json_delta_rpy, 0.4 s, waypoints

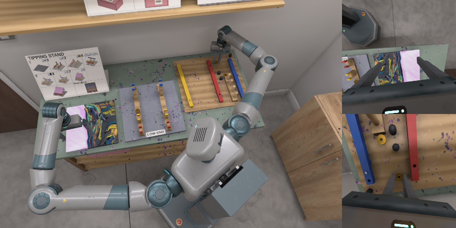R 558 -660 32, 0 0 -100, 72 70 0, 25. L 573 383 194, -1 0 -100, 42 91 0, 128. Base. Camera -43 283 1228, 35 -30 -89, -63 -77 1

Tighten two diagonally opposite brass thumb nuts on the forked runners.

{"right": {"position": {"x": -1.1, "y": 4.6, "z": 41.5}, "rotation": {"roll": 0.0, "pitch": 0.0, "yaw": -0.5}, "grip": 0.00}, "left": {"position": {"x": 12.1, "y": -33.7, "z": 10.4}, "rotation": {"roll": 0.0, "pitch": -0.2, "yaw": 10.6}}, "base": {"forward": 0.2, "left": 0.3, "turn_left": 0.0}}
